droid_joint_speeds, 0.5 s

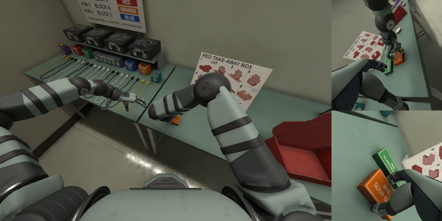R joints 112 -14 45 92 68 6 32, 496 -42 838, -6 -17 -98, 93 -37 0, 53, tips 13 6 104, 20 71 105, 6 71 105, -9 34 50. L joints 114 54 56 99 28 -34 -107, 499 167 947, 4 -17 -98, -18 97 -18, 81, tips 13 11 103, 20 -89 104, 5 -89 106, -8 -34 56. Torso joints 709. Base. Head 0 54. Camera 128 2 1432, 59 0 -81, 0 -100 0

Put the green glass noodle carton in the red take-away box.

[0.39, 0.26, 0.13, 0.42, -0.11, 0.03, -0.28, 0.53, 0.000, 0.000, 0.000, 0.000, 0.000, 0.000, 0.000, 0.000, 0.000, 0.000, 0.002, -0.005, -0.01, -0.01, 0.01, 0.00, -0.01, 0.02, 0.03, 0.00, -0.002, -0.004, 0.002, 0.000, 0.004, 0.002, 0.000, 0.004, 0.000, 0.000, 0.000, 0.000, 0.000, 0.000, 0.000, 0.000, 0.00, 0.00]
